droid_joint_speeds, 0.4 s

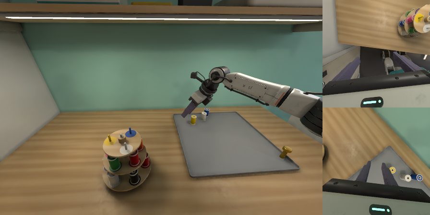R joints 91 57 -84 77 -87 69 -7, 631 -349 117, 41 22 -88, 45 -90 -1, 42. L joints 145 53 -112 104 -53 105 -131, 370 269 297, 0 0 -100, 0 -100 0, 128. Torso joints 278. Base. Head -20 30. Camera 155 -31 472, 81 -29 -50, -34 -94 0

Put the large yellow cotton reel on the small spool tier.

[-0.14, -0.18, 0.06, -0.81, 0.15, -0.04, -0.65, 0.67, 0.00, 0.00, 0.00, 0.00, 0.00, 0.00, 0.00, 0.00, 0.000, 0.000, 0.000, 0.000, 0.00, 0.00]
